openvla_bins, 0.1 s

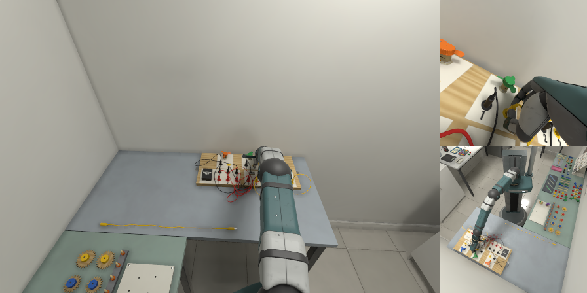R 204 103 1199, -12 70 70, 31 -65 70, 2, tips 18 34 106, 19 56 109, 6 45 64. Base. Camera 873, 0 -77 -63

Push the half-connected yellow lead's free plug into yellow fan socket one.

128 130 130 128 128 128 0 128 128 128 128 128 128 128 128 127 128 128 128
